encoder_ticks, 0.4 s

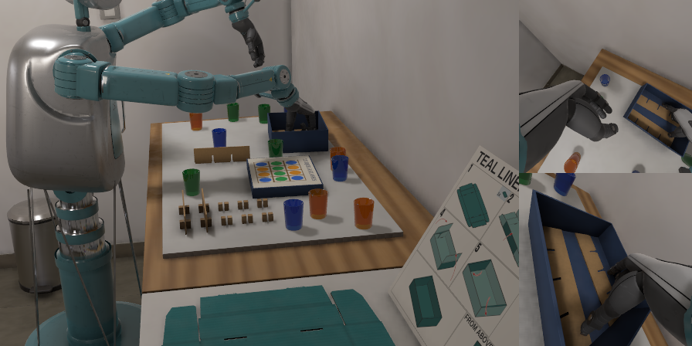R joints 91 17 -85 59 70 -54 15, 681 -89 31, 0 -7 -100, 87 50 -3, 72, tips 15 -12 123, 16 106 124, 6 44 74. L joints 118 37 -90 85 98 -83 117, 582 137 231, 0 -70 -72, -47 -63 62, 22, tips 15 -28 124, 21 -65 125, 4 -65 125. Torso joints 267. Base. Camera 317 -1926 613, 12 93 -34, 99 -14 -3
3081,2247,1080,2724,2844,1428,2216,72,15,-12,123,16,106,124,6,44,74,3387,2469,1020,3013,3167,1100,3385,22,15,-28,124,21,-65,125,4,-65,125,267,0,0,2048

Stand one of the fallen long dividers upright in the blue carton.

3092,2278,1051,2797,2833,1430,2272,72,15,-12,123,16,106,124,6,43,74,3386,2469,1020,3013,3167,1101,3384,22,15,-28,124,21,-65,125,4,-65,125,267,0,0,2048
